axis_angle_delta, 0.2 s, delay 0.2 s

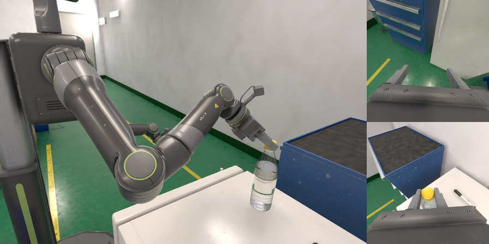R 567 -524 1075, 69 -39 -61, -49 -87 0, 32. L 550 42 729, 35 -65 -67, -89 -46 -2, 99. Camera 54 -886 1342, 48 81 -35, 87 -50 4

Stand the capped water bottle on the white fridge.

right position: 0.0 0.0 -0.1; rotation: 0.51 0.86 -0.02 0.1; gripper: 2.6
left position: 0.1 0.1 -0.1; rotation: -1.00 -0.06 0.01 0.1
